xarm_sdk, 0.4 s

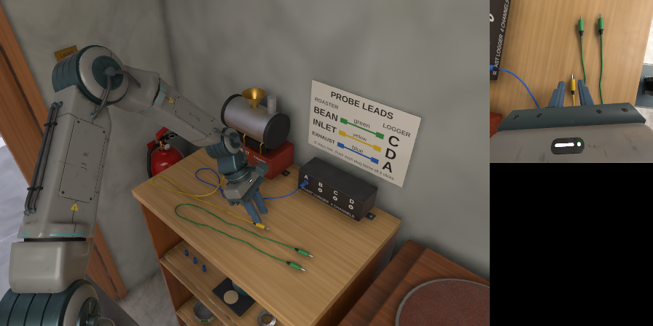R 574 33 898, 8 -42 -90, -98 -18 0, 25. Base. Camera 45 -415 1629, 57 53 -63, 64 -76 -5
arm.set_servo_cartesian([574.3, 33.4, 898.1, 179.8, -25.2, -79.4])
arm.set_gripper_position(196)
base.move(0.0, 0.0, 0.0)

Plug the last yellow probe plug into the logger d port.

arm.set_servo_cartesian([572.1, 34.3, 894.6, 179.9, -25.2, -79.4])
